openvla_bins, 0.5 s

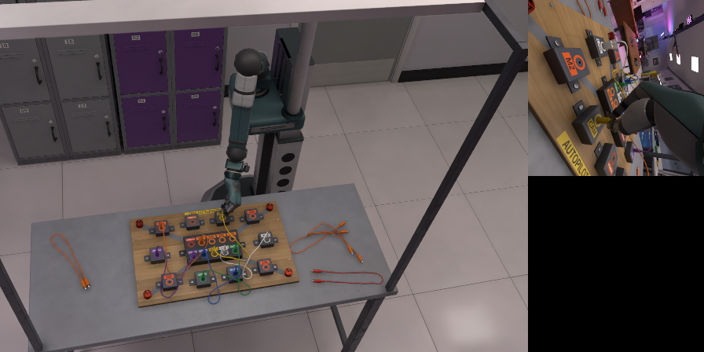R -153 138 2170, -52 71 47, 40 69 -60, 0, tips 12 40 124, 16 55 127, 7 44 63. Base. Camera 1846, 10 -63 -77

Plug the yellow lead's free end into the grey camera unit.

128 127 129 128 128 128 0 127 119 132 126 136 133 128 128 130 128 128 128
